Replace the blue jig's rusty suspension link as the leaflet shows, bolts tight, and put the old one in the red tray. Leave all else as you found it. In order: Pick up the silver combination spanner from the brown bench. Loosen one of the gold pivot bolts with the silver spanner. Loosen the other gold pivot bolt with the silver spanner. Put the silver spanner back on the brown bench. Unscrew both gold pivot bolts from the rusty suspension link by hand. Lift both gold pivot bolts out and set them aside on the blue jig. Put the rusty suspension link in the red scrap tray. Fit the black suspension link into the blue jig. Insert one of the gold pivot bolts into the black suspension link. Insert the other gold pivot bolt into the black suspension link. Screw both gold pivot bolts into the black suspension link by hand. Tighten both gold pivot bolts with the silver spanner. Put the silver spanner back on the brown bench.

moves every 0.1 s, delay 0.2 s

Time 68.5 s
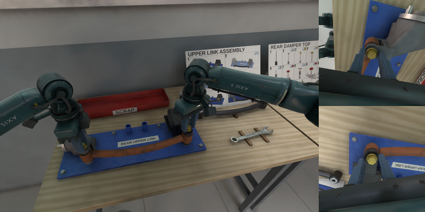C539 R525605349500600500418500443031e592552314 L437604328500600500479500598031e390564273 E489539

R500500500500556500500 L500500500500556499500
R500501500500557500500 L500500500500558500500
R500501500500557500500e500500500 L500500500500557500500
R500500500500557500500 L500500500499557499500
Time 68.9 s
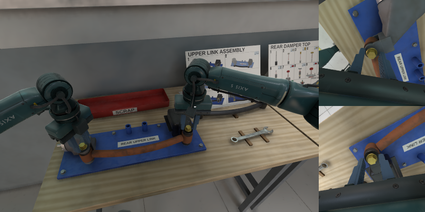C539 R525605349500600500401500513031e592553314 L437604328500600500550500587031e389562273 E489539

R500499500500558500500 L499500500499557499500
R500500500500558500500 L499500500500557500500
R500500500500557500500 L500500500500558500500
R500500500500557500500 L501500500500558499500
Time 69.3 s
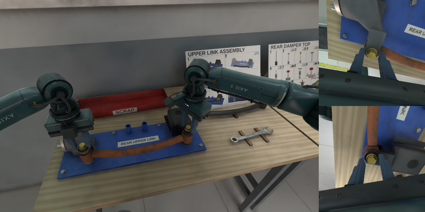C539 R525605349500600500446500584031e592554314 L437604328500600500598500518031e388559273 E489539

R500500500500557500500 L500500500499557499500
R500500500500557500500 L500499500499557500500
R500500500500557500500 L500500500500557500500
R500500500500558500500 L500500500500558499500
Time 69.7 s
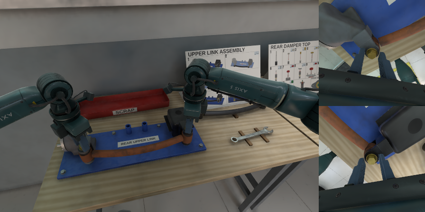C539 R525605349500600500530500595031e591555314 L437604328500600500577500436031e388557274 E489539

R500500500500557500500 L500500501499557499500
R500500500500557500500 L500500500499557500500
R500501500500557500500 L500500500500557499500
R500500500500557500500 L500500500500557499500
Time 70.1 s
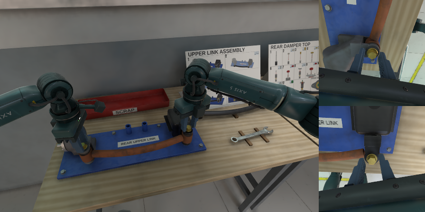C539 R525605349500600500592500538031e591558313 L437604328500600500500500400031e387555274 E489539

R500500500500557500500 L499500500499557500500
R500500500500557500500 L500500500499557500500
R500500500500557499500 L500500500500557499500
R500500500500557500500 L500500500500557499500
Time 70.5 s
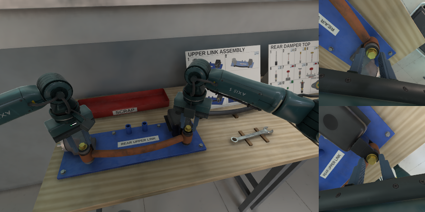C539 R525605349500600500589500454031e591560313 L437604328500600500424500435031e387553274 E489539

R500500500500558500500e500503499 L500500500499557500500
R501500500499548500500 L500500500499548500500
R500500500500526500500 L500500500500526500500
hold
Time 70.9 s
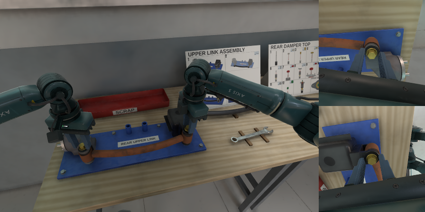C539 R525605349500600500523500403031e590562313 L437604328500600500401500515031e387552274 E489539

L500500500500501500500
hold
hold
R500500500500500500469 L500500500500500500469
